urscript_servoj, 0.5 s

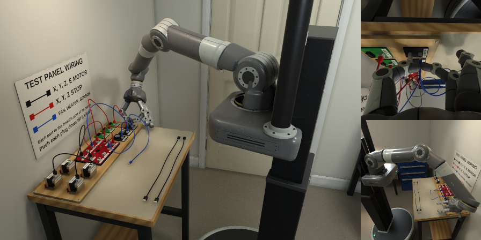R joints 7 73 -26 61 -98 -98 -26, 668 -89 45, -17 55 -82, -97 -22 6, 0, tips 0 -14 158, 30 94 176, 0 9 161, -30 95 176. Torso joints 844. Base. Camera -155 898 694, 43 -78 -45, -88 -48 -1
servoj([0.1251, 1.2781, -0.4462, 1.0669, -1.7091, -1.7164, -0.4497])
rq_move(255)
set_thumb([0.000, -0.014, 0.158])
set_index([0.030, 0.094, 0.176])
set_middle([0.000, 0.009, 0.161])
set_ring([-0.030, 0.095, 0.176])
set_torso([0.844])
set_base([0.000, 0.000, 0.0000])

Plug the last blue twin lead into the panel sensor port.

servoj([0.0531, 1.2402, -0.5092, 1.1570, -1.7357, -1.6013, -0.5255])
set_thumb([0.000, -0.007, 0.154])
set_middle([0.000, -0.001, 0.155])
set_ring([-0.030, 0.094, 0.176])
set_base([0.000, 0.000, 0.0002])
